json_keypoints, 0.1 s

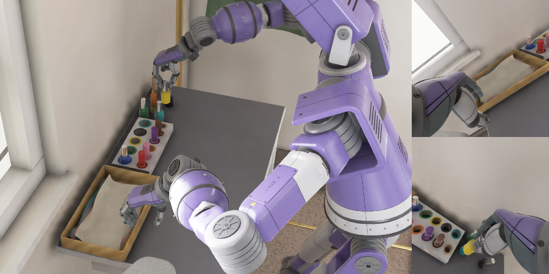R 552 -310 159, 0 0 -100, 100 0 0, 7, tips 15 35 124, 24 58 125, 6 56 125, -10 42 56. L 441 214 118, 1 0 -100, -100 0 -1, 42, tips 15 -18 124, 21 -75 125, 4 -75 125, -12 -76 122. Base. Camera 66 1254 1281, 17 -76 -63, -97 -25 4
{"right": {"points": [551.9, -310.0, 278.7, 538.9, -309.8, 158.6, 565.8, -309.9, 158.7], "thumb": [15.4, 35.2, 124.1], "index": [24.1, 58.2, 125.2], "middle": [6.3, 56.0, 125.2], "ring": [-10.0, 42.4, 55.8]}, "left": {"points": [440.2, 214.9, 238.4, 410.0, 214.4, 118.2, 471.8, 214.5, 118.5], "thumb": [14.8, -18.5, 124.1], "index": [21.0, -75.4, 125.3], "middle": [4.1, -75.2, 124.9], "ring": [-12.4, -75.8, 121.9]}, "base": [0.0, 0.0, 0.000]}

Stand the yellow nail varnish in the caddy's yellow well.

{"right": {"points": [573.0, -267.4, 278.7, 563.7, -267.5, 158.6, 583.7, -267.5, 158.7], "thumb": [16.3, 45.4, 121.2], "index": [22.8, 52.8, 123.4], "middle": [5.9, 51.9, 123.0], "ring": [-10.0, 42.4, 55.7]}, "left": {"points": [440.2, 215.1, 238.4, 410.0, 214.5, 118.2, 471.9, 214.6, 118.6], "thumb": [15.2, -18.2, 124.8], "index": [21.0, -75.5, 126.1], "middle": [4.0, -75.0, 124.9], "ring": [-12.3, -75.3, 121.8]}, "base": [0.0, 0.1, 0.000]}
